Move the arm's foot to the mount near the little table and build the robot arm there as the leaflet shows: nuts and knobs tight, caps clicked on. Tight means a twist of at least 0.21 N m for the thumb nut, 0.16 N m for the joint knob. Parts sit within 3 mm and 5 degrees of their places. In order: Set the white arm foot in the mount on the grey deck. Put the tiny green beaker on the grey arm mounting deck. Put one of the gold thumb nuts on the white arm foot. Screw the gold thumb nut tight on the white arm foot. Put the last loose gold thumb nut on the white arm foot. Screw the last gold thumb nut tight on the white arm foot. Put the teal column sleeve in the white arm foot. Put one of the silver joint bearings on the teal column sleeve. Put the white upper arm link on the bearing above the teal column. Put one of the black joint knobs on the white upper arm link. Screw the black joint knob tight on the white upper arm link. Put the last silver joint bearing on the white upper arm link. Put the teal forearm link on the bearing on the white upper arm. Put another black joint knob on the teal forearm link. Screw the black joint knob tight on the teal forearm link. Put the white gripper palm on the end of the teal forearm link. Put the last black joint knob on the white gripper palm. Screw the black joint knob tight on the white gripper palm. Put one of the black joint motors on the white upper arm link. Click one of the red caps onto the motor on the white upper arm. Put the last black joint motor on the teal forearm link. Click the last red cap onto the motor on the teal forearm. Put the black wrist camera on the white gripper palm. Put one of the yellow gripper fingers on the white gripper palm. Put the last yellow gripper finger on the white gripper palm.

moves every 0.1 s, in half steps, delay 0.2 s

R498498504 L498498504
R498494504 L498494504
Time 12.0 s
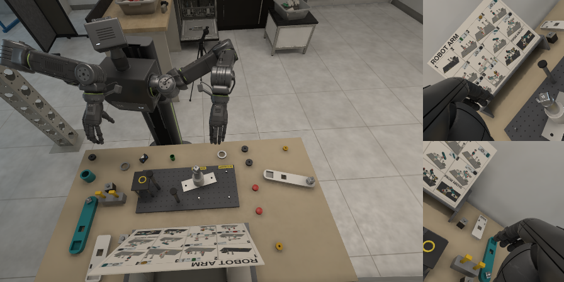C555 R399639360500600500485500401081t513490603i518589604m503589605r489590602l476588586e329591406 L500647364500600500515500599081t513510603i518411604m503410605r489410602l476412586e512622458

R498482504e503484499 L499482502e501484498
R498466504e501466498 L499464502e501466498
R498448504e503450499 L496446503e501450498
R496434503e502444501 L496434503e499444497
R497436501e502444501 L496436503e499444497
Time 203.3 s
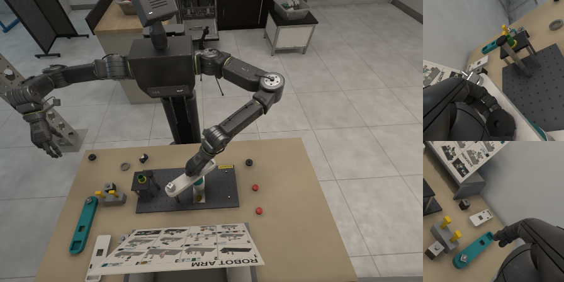C555 R345654355500600500532500405081t513490603i520589604m505589606r492533562l483532561e315637443 L479683340499600500586501551030t515482604i521439605m504440605r491464547l482465543e555626399

R526546514500472500500t500507501i500493501m500493500e501500512 L501496503t496491498i500504499m500505499
R535566519500462500500t500511501i500489501m500489500 L501494503t501500500i500499500m500499500
R539574521500456500500t500511501i500494500m500490500 L503490504t500501500
R541578522498454499500i500496500m500496500 L507478504500500500500t499501500i500498500m500498500
R542578523498454499500t500499500m500499500l500500499 L514466508500496500500t499502500i500498500m500498500
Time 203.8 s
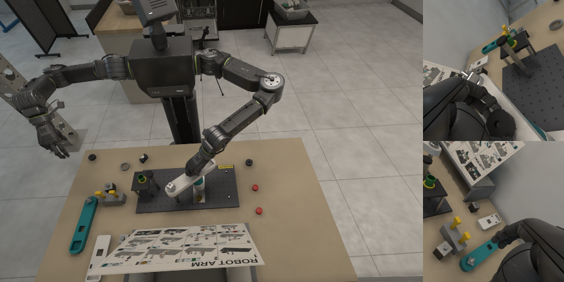C555 R349662357500600501547501412071t512496604i520580606m505581605r492534556l482532551e315637445 L479683340499600500586501550033t516484605i521438605m504439606r492464547l482465543e555626399

R542578523498456499500t500513501i500489501m500491499r500500498l500500498 L534458516500490500500t499505500i500496500m500496500
R542578523500454500500t500499499i500499500m500499500r499500500l500500499 L561456526500482500500t499509500i499492500m501492499r500500503l500502502
R543578521500454500500t500507500i500496500m500496500r500500499 L586454534500474500500t498507500i499494500m501493499r500501504l500501504
R542578520500454500500t501522496i499489499m500489498r500500498l500501499e497478471 L605456540500466500500r500502506e556486595
R542576520500456500500t500496499i500503500m500502500r500500501l500500501e497470462 L617456544500462500500t499501500m500499500r500501503l500500502e554490608
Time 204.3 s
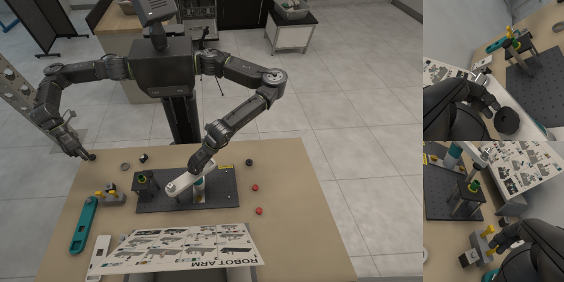C555 R357678361500600500571500430053t513507606i520573606m505573605r492534555l482533549e315637446 L484677342499600500584501554043t515488605i521432606m505433606r492464547l482466543e559624404

R541576522500456500500r500500501e498470453 L621458546500462500500t499500500r500500503l500500503
R541578522500454500500e500474445 L621460549501462498500r500500502
R542578520498454499500 L623462550503460499500
R540578519498454499500 L624462548503460499500l501500501
R539578521500454500500 L624462548503460499500r500501501
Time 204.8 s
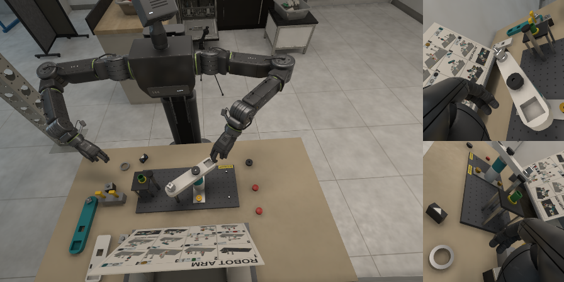C555 R366694365500600501590501457060t512504605i520577606m505576605r492534555l482533550e315632438 L507668351499600499567501574051t513492605i520429605m505429605r492465554l482467548e570622426

R539578521500456500500e513502425 L624464548501460498500e509516568
R539576521500456500500 L624464548501460498500l500500501e504524595
R537570520501460498500 L621466549501460498500e499526588
R533558515498466499500 L615468548501462498500
R521536511498478499500 L603472541501468498500
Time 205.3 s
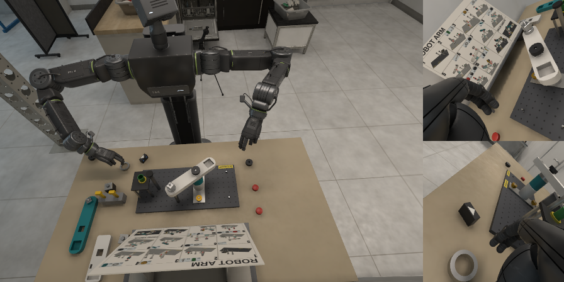C555 R374711369500600500599500489063t512502605i520577606m505577605r492534555l482533550e317630423 L533660361500600500543500590051t513492605i520429605m505429605r492466555l482467549e574626449

L588476535501472498500
L558484524
L529492513501490498500
hold
hold
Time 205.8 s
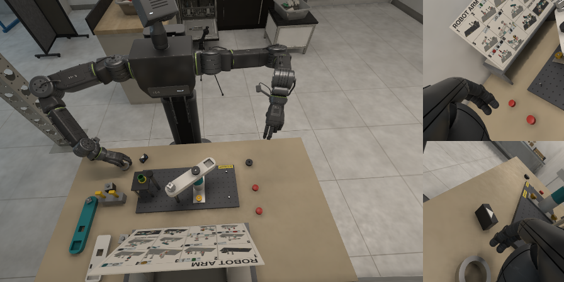C555 R378719371500600500600500505063t512502605i520577606m505577605r492534555l482533550e320633415 L553654369500600500522500598051t513492605i520429605m505429605r492466555l482467550e572630462

hold
R499500502
hold
hold
L496498503
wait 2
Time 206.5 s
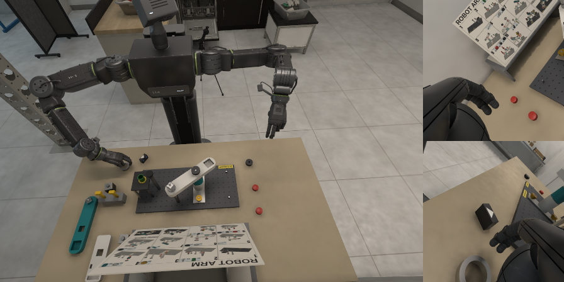C555 R378719371500600500600500505063t512502605i520577606m505577605r492534555l482533550e320633415 L555654370501600500520500598051t513492605i520429605m505429605r492466555l482467550e572630463

hold
hold
R499514502
R497530501
R497540501
R499538502
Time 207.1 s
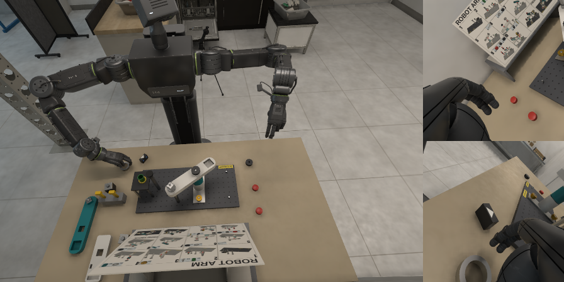C555 R378720371500600500600500505063t512502605i520577606m505577605r492534555l482533550e320633415 L554654370501600500520500598051t513492605i520429605m505429605r492466555l482467550e572630463

R499524502
hold
R499502502
hold
R499500502
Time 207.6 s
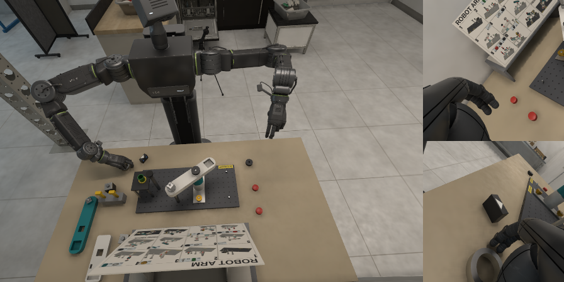C555 R378726371500600500600500505063t512502605i520577606m505577605r492534555l482533550e321635412 L554654370501600500520500598051t513492605i520429605m505429605r492466555l482467550e572630463

hold
Rt500505500i500497500m500494500
Rt500510500i500491500m500489500
Rt500511500i500490500m500489500
Rt500509500i500491500m500495500
Rt500498500i500497500m501500500
Rt500502499i500499499m500497499
